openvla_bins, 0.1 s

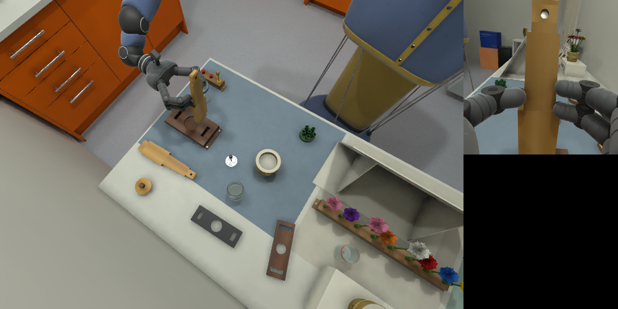R -111 -182 686, 82 55 -14, -57 77 -29, 33, tips 0 -29 159, 15 26 160, -15 27 160. Base. Camera 782, -4 -33 -94

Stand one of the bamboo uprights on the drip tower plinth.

128 128 129 128 133 125 30 128 128 128 128 128 128 128 128 128 128 128 128
